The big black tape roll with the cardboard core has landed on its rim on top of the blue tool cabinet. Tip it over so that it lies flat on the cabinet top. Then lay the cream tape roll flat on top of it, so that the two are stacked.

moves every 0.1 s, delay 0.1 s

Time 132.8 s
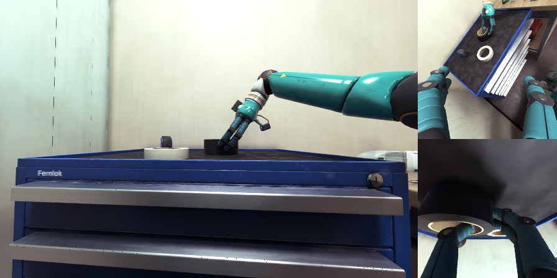C499 R511502356440580499502500400010t500486645i512513646m488513646e579485297 L432444282547565560544542421126t500575645i512426647m488426647e359463235

R500500500
hold
hold
R500501499
R500503499t500526486i500479491m500479490
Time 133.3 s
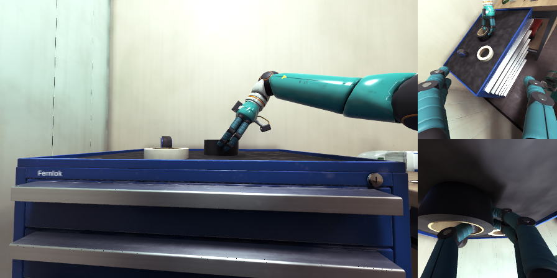C499 R511502356440580499501499400010t500486645i512513646m488513646e579485297 L432444282547565560544542421126t500575645i512426647m488426647e359463235

R500503500t500513494i500489496m500489496
Rt500499500i500500501m500500501
R500501500t500498500i500502500m500502500
Rt500498500i500503500m500503500
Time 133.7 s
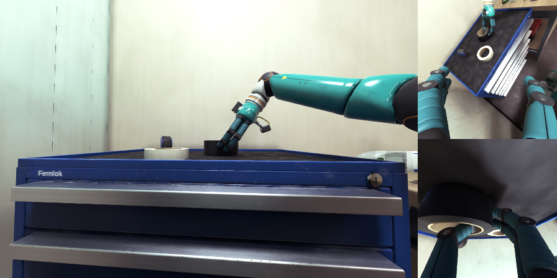C499 R511502356440580499501500400012t500485645i512513647m488513647e580486296 L432444282547565560544542421126t500575645i512426647m488426647e359464235

R500500500t500498499i500504499m500504499
Rt500492500i500509500m500509500
R503495500t500487500i500512500m500512500
R508489500t500490500
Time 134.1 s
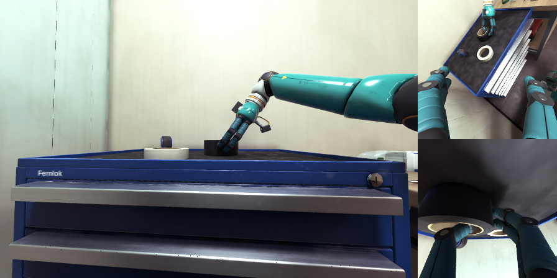C499 R511502356440580499501500400020t500481645i512518646m488518647e579486296 L432444282547565560544542421126t500575645i512426647m488426647e359464235

R511485500502497499500t500495500
R511484500504494497500
R507485499507491496500
R503487497509488494500
